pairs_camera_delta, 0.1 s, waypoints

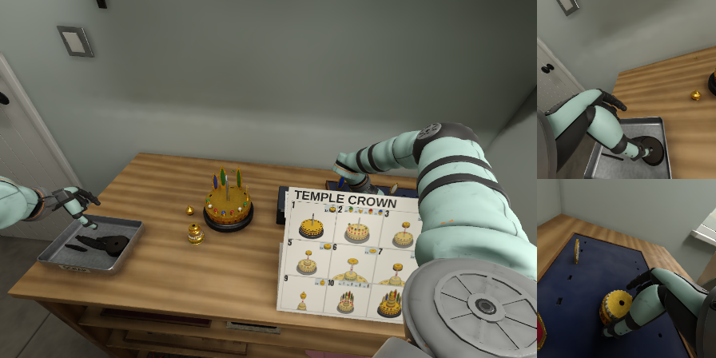R 347 84 784, 16 53 84, 82 40 -41, 48, tips 13 -2 105, 12 81 105, 5 37 62. L -421 83 560, 29 63 72, 42 60 -68, 46, tips 13 1 104, 13 -80 105, 5 -37 62. Base. Head -35 35. Camera 593, 5 -77 -64

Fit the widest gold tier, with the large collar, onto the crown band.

R: position x=-3 y=+8 z=+9 rotation rx=+0.1 ry=-0.3 rz=-0.3 grip=+1 thumb thumb_x=+0 thumb_y=+0 thumb_z=+0 index index_x=+0 index_y=+0 index_z=+0 middle middle_x=+0 middle_y=+0 middle_z=+0 | L: position x=+0 y=+0 z=+0 rotation rx=+0.0 ry=-0.2 rz=-0.3 grip=+1 thumb thumb_x=+0 thumb_y=+0 thumb_z=+0 index index_x=+0 index_y=+0 index_z=+0 middle middle_x=+0 middle_y=+0 middle_z=+0 | base forward=+0 left=+0 turn_left=+0.0 | head pan=+0.4 tilt=-0.1
